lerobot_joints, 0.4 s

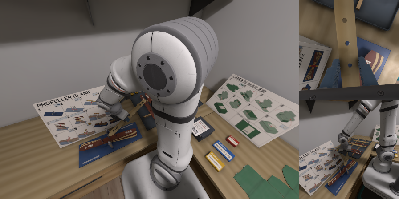R joints -30 3 134 -23 44 106, 384 114 131, 14 -24 -96, -87 -50 0, 33. Torso joints 427. Base. Camera -2 117 660, 64 -28 -71, -40 -92 0
{"j1.pos": -29.6, "j2.pos": 3.2, "j3.pos": 134.5, "j4.pos": -22.9, "j5.pos": 44.5, "j6.pos": 106.4, "grip.pos": 30, "t1.pos": 427.0, "forward.pos": 0.0, "left.pos": 0.0, "turn_left.pos": 0.0}

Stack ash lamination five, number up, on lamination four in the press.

{"j1.pos": -45.9, "j2.pos": 9.6, "j3.pos": 123.2, "j4.pos": -15.0, "j5.pos": 57.5, "j6.pos": 135.3, "grip.pos": 0, "t1.pos": 427.0, "forward.pos": 0.2, "left.pos": 0.0, "turn_left.pos": 0.0}
